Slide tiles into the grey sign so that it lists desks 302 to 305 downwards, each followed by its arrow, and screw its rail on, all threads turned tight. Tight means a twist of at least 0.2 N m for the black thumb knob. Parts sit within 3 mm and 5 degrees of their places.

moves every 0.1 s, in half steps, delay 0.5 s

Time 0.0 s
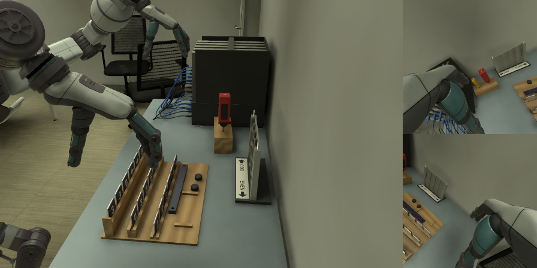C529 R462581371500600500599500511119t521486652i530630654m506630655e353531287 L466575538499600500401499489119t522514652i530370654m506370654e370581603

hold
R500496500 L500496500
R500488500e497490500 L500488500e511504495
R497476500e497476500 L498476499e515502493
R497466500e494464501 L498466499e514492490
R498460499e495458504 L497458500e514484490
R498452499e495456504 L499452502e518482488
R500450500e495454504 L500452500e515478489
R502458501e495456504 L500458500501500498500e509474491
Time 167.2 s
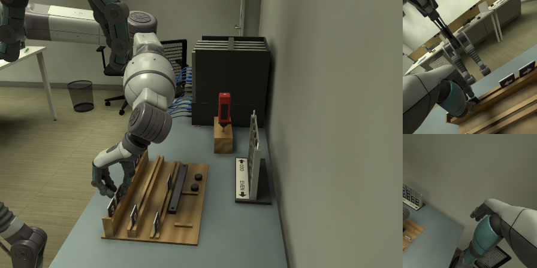C529 R461526346500600500600500493119t521486652i530630654m506630655e335469288 L442643426500600500600500492011t521458653i529427655m506427655e447554522

L500492500t502484495i500507496m500502498
L502480501i500508496m500503498
L508464503500494500500i500510497m500505498
L517452504500486500500t501487496
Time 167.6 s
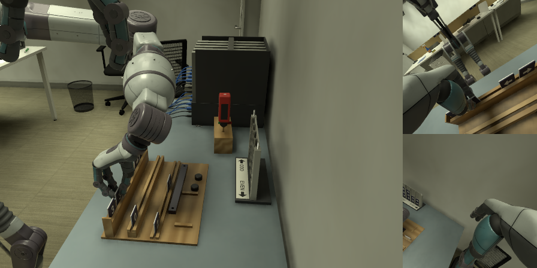C529 R461526346500600500600500493119t521486652i530630654m506630655e335469288 L442643426500600500600500492003t521456654i530433656m506433655e447553522

L528454510500476500500e494472530
L534464514500468500500e492476536
L540470516499464502500e488484541
L543476515499462502500
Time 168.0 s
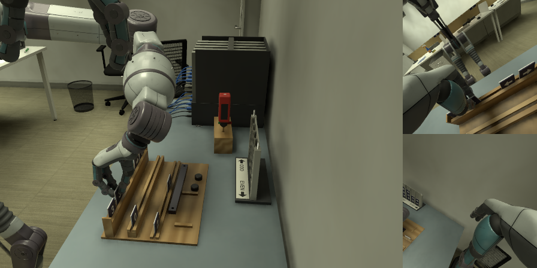C529 R461526346500600500600500493119t521486652i530630654m506630655e335469288 L442640426500600500600500493000t522453653i530433654m506431654e447552523

L546476515498462499500
L540480516498462499500
L541480514498462499500e485488538
L543478515498462499500e486486537
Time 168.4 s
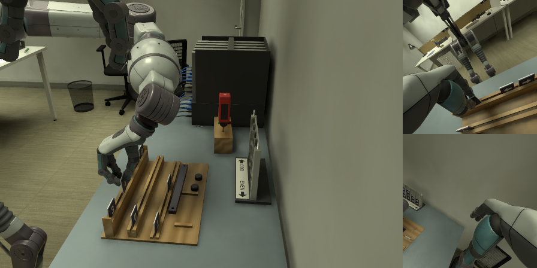C529 R461526346500600500600500493119t521486652i530630654m506630655e335469288 L448631429500600500599500512000t521453653i530433655m506432654e446547530

L543478515498462499500e485488536
L540480516497462500500e485490536
L543478515497462500500
L542482517500462500500
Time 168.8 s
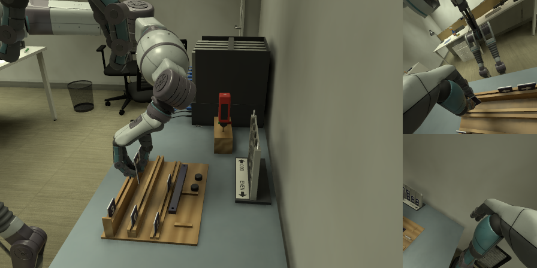C529 R461526346500600500600500494119t521486652i530630654m506630655e335469288 L457626432500600499592500540000t521453653i530433655m506432654e442545538

L541478514498462499500
L541478514498462499500e484484530
L540480516498464499500e485482528
L543478515498464499500e485482528
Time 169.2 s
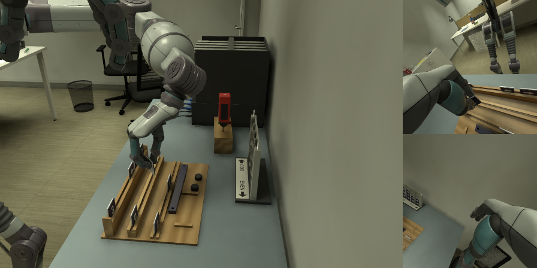C529 R461525346500600500600500494119t521486652i530630654m506630655e334469288 L465622434500600499579500561000t521453653i530433655m506432654e440543544

L540482516498462499500e484486526
L543478515498462499500e484482526
L543478515498462499500e486480524
L540482516498462499500e488482521
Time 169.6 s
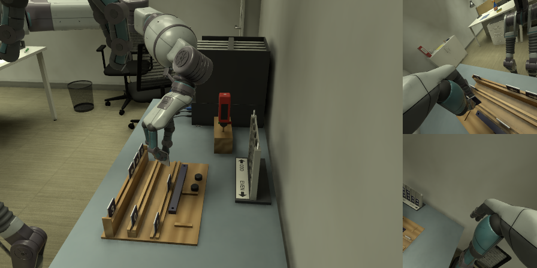C529 R461526346500600500600500493119t521486652i530630654m506630655e335469288 L474618438500600499559501581000t521453653i530433655m506432654e437541551

L543476515498462499500e486476520
L541478514498462499500e487476515
L541480514498462499500e488474514
L541480514498462499500
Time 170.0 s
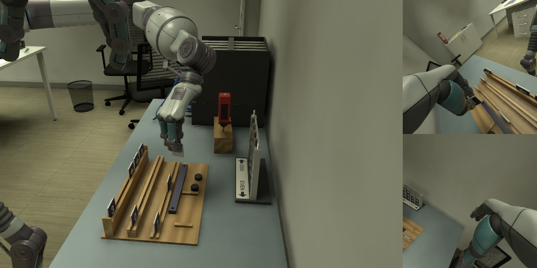C529 R461525346500600500600500494119t521486652i530630654m506630655e334469288 L484613441501600498534501594000t521453653i530433655m506432654e434537556

L540482516498462499500
L543478515498464499500
L541478514498464499500e495464504
L541482514500462497500e496458499
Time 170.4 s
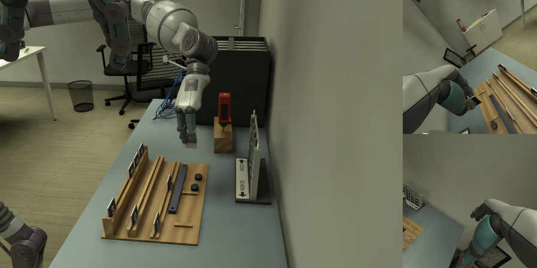C529 R461525346500600500600500493119t521486652i530630654m506630655e334468288 L494608445502600498502502600000t521453653i530433655m506432654e431531560

L541484514501462498500e495456497
L542480513498462499500e500458490
L538490515500462500500
L540494516500462500500
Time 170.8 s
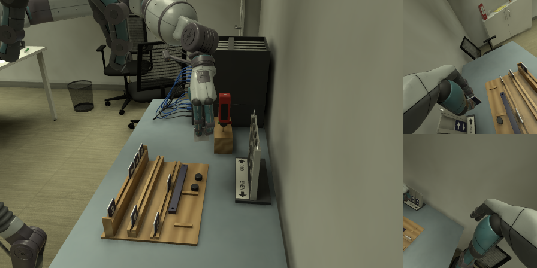C529 R461526346500600500600500493119t521486652i530630654m506630655e335468288 L502604448502600498478503597000t521453653i530433655m506432654e429527561

L544490514500462497500
L541496514500462497500e503458478
L541496514501462498500e504462476
L541498514500462500500e507472476
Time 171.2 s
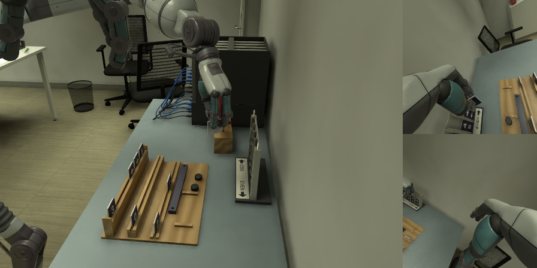C529 R460526346500600500600500493119t521486652i530630654m506630655e335469288 L512601451502600498448503586000t521453653i530433655m506432654e429517560

L541506514500462500500e511504484
L543502515501462498500e510514490
L543500515501462498500e514506480
L543500515500462497500e514500476
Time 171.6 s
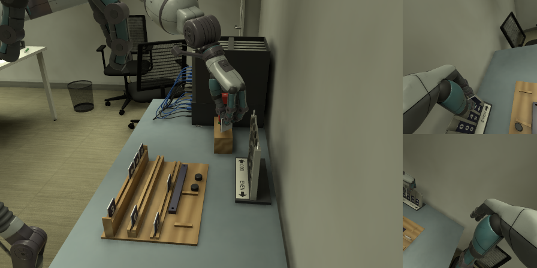C529 R461525346500600500600500493119t521486652i530630654m506630655e334468288 L521599455504600498426504568000t521453653i530433655m506432654e430509556

L538510515500462500500e517504473
L542498513500464497500e516498470
L535514510500468500500e517502468
L529522511500474500500
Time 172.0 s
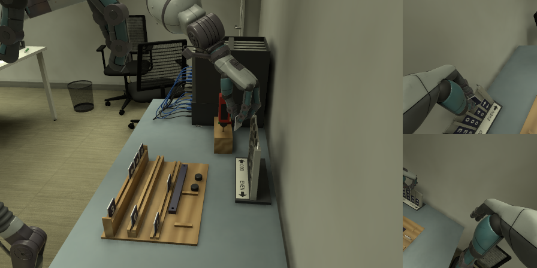C529 R461525346500600500600500493119t521486652i530630654m506630655e334468288 L530599458504600499410504544000t521453653i530433655m506432654e432509552

L520524507501482498500
L509524504
L500518500
L500508500
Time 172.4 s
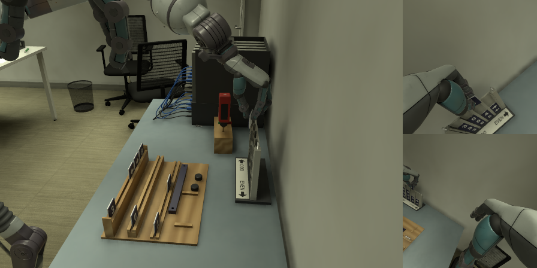C529 R461526346500600500600500493119t521486652i530630654m506630655e335469288 L539600461504600499402505519000t521453653i530433655m506432654e436510546

hold
Lt502486495i499510496
hold
hold
